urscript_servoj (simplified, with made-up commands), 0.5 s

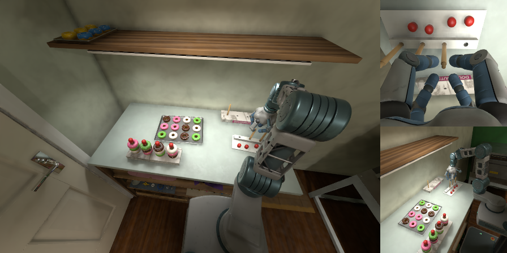R joints 16 1 1 117 -1 53 -55, 556 -148 149, 15 -3 -99, 77 63 10, 33, tips 0 -25 158, 27 0 157, 0 27 158, -26 0 157. Torso joints 587. Base. Camera 18 174 707, 66 9 -75, 14 -99 0
servoj([0.2825, 0.0255, 0.0204, 2.0408, -0.0229, 0.9254, -0.9653])
rq_move(203)
set_thumb([0.000, -0.025, 0.158])
set_index([0.027, 0.000, 0.157])
set_middle([0.000, 0.027, 0.158])
set_ring([-0.026, 0.000, 0.157])
set_torso([0.587])
set_base([0.000, 0.000, 0.0000])

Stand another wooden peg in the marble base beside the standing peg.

servoj([0.2810, 0.0230, 0.1142, 2.1414, -0.0174, 0.7296, -0.9685])
rq_move(234)
set_thumb([0.000, -0.014, 0.158])
set_index([0.020, 0.000, 0.157])
set_middle([0.000, 0.018, 0.158])
set_ring([-0.017, 0.000, 0.157])
set_base([0.000, 0.000, -0.0001])
